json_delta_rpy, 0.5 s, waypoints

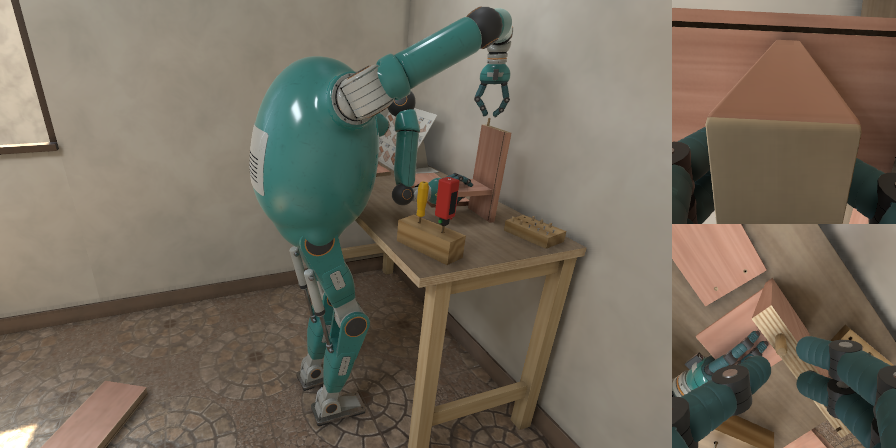R 548 -73 1111, 3 -1 -100, 78 -62 4, 15, tips 0 -17 146, 12 15 147, -12 15 147. L 471 -100 863, 100 -10 0, 0 1 -100, 11, tips 0 14 144, 12 -14 146, -12 -14 146. Base. Camera -434 -1180 1325, 34 85 -41, 93 -37 1

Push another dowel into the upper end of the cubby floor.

{"right": {"position": {"x": 0.2, "y": 0.6, "z": -3.5}, "rotation": {"roll": 0.0, "pitch": 0.2, "yaw": 0.0}, "thumb": {"thumb_x": 0.0, "thumb_y": -0.4, "thumb_z": -0.2}, "index": {"index_x": 0.0, "index_y": 0.4, "index_z": -0.1}, "middle": {"middle_x": 0.0, "middle_y": 0.0, "middle_z": 0.3}}, "left": {"position": {"x": -0.5, "y": 0.1, "z": -0.8}, "rotation": {"roll": 0.0, "pitch": -0.1, "yaw": 0.1}, "grip": 0.00, "thumb": {"thumb_x": 0.0, "thumb_y": -39.1, "thumb_z": -27.5}, "index": {"index_x": 0.0, "index_y": 37.6, "index_z": -23.7}, "middle": {"middle_x": 0.0, "middle_y": 36.6, "middle_z": -23.0}}, "base": {"forward": 0.0, "left": -0.1, "turn_left": 0.0}}
